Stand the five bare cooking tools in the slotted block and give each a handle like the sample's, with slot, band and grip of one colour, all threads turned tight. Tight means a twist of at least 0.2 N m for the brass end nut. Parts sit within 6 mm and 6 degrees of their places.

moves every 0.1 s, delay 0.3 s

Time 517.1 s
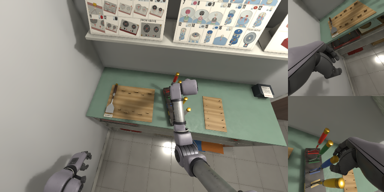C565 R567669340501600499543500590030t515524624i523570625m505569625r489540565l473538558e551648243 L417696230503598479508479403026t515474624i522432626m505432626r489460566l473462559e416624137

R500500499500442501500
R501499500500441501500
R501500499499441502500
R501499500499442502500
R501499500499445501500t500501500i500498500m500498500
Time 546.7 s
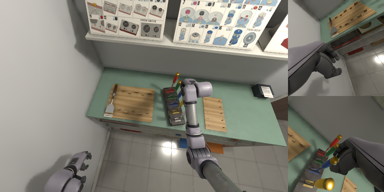C565 R568669340500600500498500600030t515524624i522569625m505570625r489540566l473537559e565649240 L417697230503598479508479403026t515474624i522432626m505432626r489460566l473462559e416624137

Rt503529488i499487494m500488493r500500497l500500498
Rt505541478i498479491m500480489l500500497
R500499500500502500500i498479491r500500497
R500499500500512500500t505540479i498478491m500479490r500500497l500500498
R500499500500524500500t505539479m500478489l500500498
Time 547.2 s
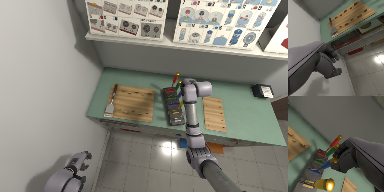C565 R567669340500600500497500600016t516532624i522563625m505563625r489540565l473537559e565649240 L417697230503598479508479403026t515474624i522432626m505432626r489460566l473462559e416624137

R500499501500538500500i498478491r500500497l500500498
R500499501500548500500
R500499500500552500500t508540478r500501497l500501498
R500499500500552499500
R500499501499547499500
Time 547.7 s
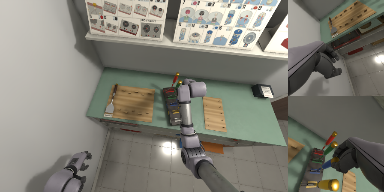C565 R568669340500600500530500596014t513533624i522561625m505563625r489540561l473537555e557649241 L417697230503598479508479403026t515474624i522432626m505432626r489460566l473462559e416624137

R500499501499539499500t509540478i498480492r500501498l500501498
R501499500500532499500
R500499500500527500500
R500499500500522500500
R501499500499518500500t512540478r500501499l500501499
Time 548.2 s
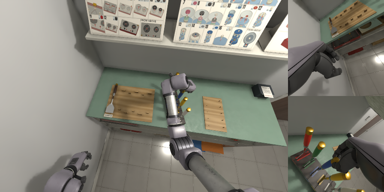C565 R568669340500600500591500541014t512533624i522560624m505563625r488541557l473539553e545642251 L417697230503598479508479403026t515474624i522432626m505432626r489460566l473462559e416624137

R501499500499515500500
R500499500500513500500
R500499500500512500500
R500499500500510501500t513539478i499482492
R500499501500509501500
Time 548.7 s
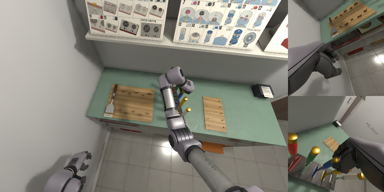C565 R568669340500600500600500503014t511533624i522560625m505564625r488543555l472540551e543637259 L417697230503598479508479403026t515474624i522432626m505432626r489460566l473462559e416624137

R500499500500508500500
hold
hold
hold
R500499500500500501500
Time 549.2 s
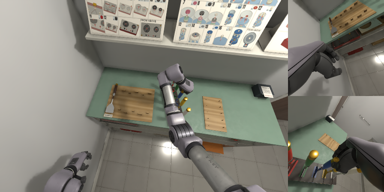C565 R568669340500600500599500486013t515533623i522560624m505564625r488543555l472540551e543634263 L417697230503598479508479403026t515474624i522432626m505432626r489460566l473462559e416624137

R500499500500492501500
R500499500500486500500
R500499500500489500500
hold
hold
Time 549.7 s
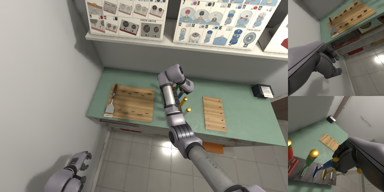C565 R568669340500600500600500493013t517533623i522560625m505563625r488543555l472540551e544634262 L417697230503598479508479403026t515474624i522432626m505432626r489460566l473462559e416624137

Rt504539479i498481492
hold
hold
hold
hold
R500498501
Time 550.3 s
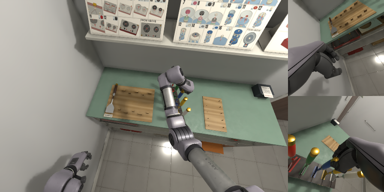C565 R568669340500600500600500500013t518533623i522560625m505563625r488543555l472540551e543636260 L417697230503598479508479403026t515474624i522432626m505432626r489460566l473462559e416624137

hold
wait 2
R498499501500498500500t504539479
R497499502500497500500t502530486i499486494m500483492
R498499502500498500500t500511497i500495499m500494498
Rt500499500i500501500m500501500
